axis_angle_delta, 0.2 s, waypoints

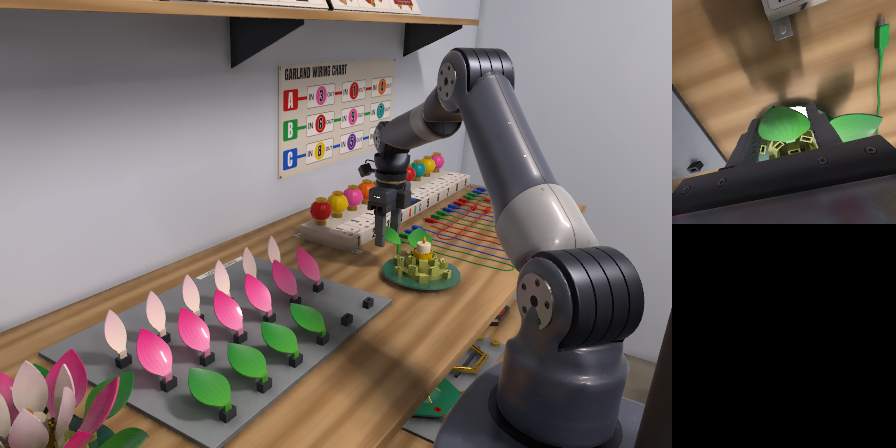R 518 -380 72, -1 0 -100, 0 -100 0, 55. Base. Camera -26 664 525, 51 -79 -34, -83 -56 4

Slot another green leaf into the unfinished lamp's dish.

position: 0.1 0.2 -0.4; rotation: -0.05 0.22 0.97 1.3; gripper: 5.0
base: 0.0 0.0 0.0
